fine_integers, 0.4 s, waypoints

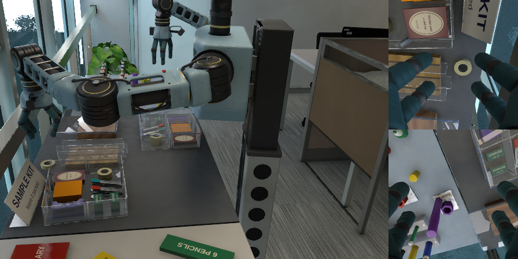R 271 -389 1061, 0 0 -100, 17 98 0, 90, tips 19 -53 131, 19 53 131, -19 53 131, -19 -53 131. L 558 153 964, -6 -1 -100, 97 24 -6, 43, tips 18 30 131, 19 -29 131, -19 -29 131, -19 29 131. Base. Camera 84 1127 1451, 3 -91 -42, -100 -5 4
27071,-38879,106116,-2732,-31256,1,9023,1863,-5308,13106,1857,5335,13097,-1857,5336,13115,-1857,-5327,13128,55761,15280,96372,-19142,-24444,713,4255,1839,2960,13097,1857,-2915,13129,-1857,-2917,13108,-1857,2912,13095,0,0,0

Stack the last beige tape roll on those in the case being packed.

27106,-38922,106087,-2731,-31257,-11,9026,1863,-5326,13103,1857,5332,13098,-1857,5330,13122,-1857,-5395,13120,59138,8392,85093,-21636,-22822,19,4316,1839,2986,13100,1857,-2958,13131,-1857,-2958,13110,-1857,2951,13097,21,7,1
